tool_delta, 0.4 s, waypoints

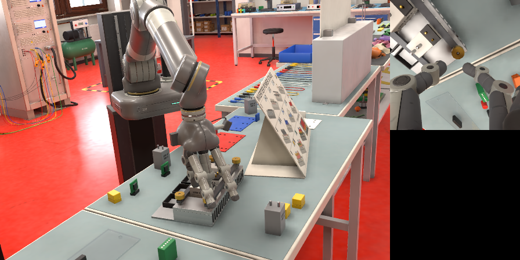R -29 489 963, 0 100 0, 43 0 -90, 27, tips 0 -27 176, 30 124 157, 0 24 178, -30 124 157. Base. Camera 606, -3 34 94, 100 8 0

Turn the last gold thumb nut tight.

R505501494500500417508t500497500i500501499m500504500r500500500 B500500500
